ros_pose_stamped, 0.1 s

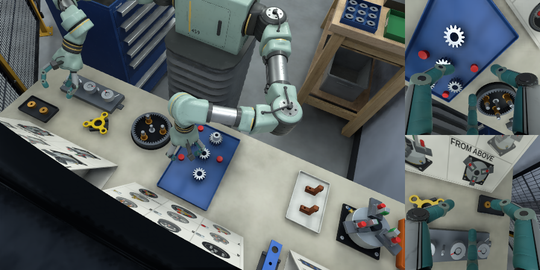R 523 -368 162, 56 -18 -81, -27 -96 3, 77, tips 0 -46 146, 40 23 146, -40 23 147. L 503 121 96, 0 -1 -100, 95 -31 0, 77, tips 0 47 147, 40 -23 147, -40 -23 147. Base. Camera 886 322 896, -50 -18 -85, -44 89 7
right_pose: {position: {x: 0.5235, y: -0.3683, z: 0.1617}, orientation: {x: 0.943, y: -0.125, z: 0.303, w: 0.055}}
right_gripper: {position: 0.0765}
right_thumb: {thumb_x: 0.0000, thumb_y: -0.0463, thumb_z: 0.1464}
right_index: {index_x: 0.0398, index_y: 0.0232, index_z: 0.1461}
right_middle: {middle_x: -0.0402, middle_y: 0.0231, middle_z: 0.1466}
left_pose: {position: {x: 0.5032, y: 0.1211, z: 0.0957}, orientation: {x: 0.811, y: 0.586, z: -0.004, w: 0.003}}
left_gripper: {position: 0.0767}
left_thumb: {thumb_x: 0.0000, thumb_y: 0.0466, thumb_z: 0.1468}
left_index: {index_x: 0.0398, index_y: -0.0229, index_z: 0.1466}
left_middle: {middle_x: -0.0404, middle_y: -0.0232, middle_z: 0.1465}
base: {forward: 0.0000, left: 0.0000, turn_left: 0.000}

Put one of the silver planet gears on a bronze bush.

right_pose: {position: {x: 0.5234, y: -0.3681, z: 0.1613}, orientation: {x: 0.943, y: -0.125, z: 0.303, w: 0.054}}
right_gripper: {position: 0.0771}
right_thumb: {thumb_x: 0.0000, thumb_y: -0.0466, thumb_z: 0.1461}
right_index: {index_x: 0.0402, index_y: 0.0233, index_z: 0.1462}
right_middle: {middle_x: -0.0401, middle_y: 0.0236, middle_z: 0.1467}
left_pose: {position: {x: 0.5227, y: 0.1745, z: 0.0938}, orientation: {x: 0.813, y: 0.582, z: 0.002, w: -0.001}}
left_gripper: {position: 0.0775}
left_thumb: {thumb_x: 0.0000, thumb_y: 0.0468, thumb_z: 0.1468}
left_index: {index_x: 0.0408, index_y: -0.0233, index_z: 0.1465}
left_middle: {middle_x: -0.0404, middle_y: -0.0231, middle_z: 0.1464}
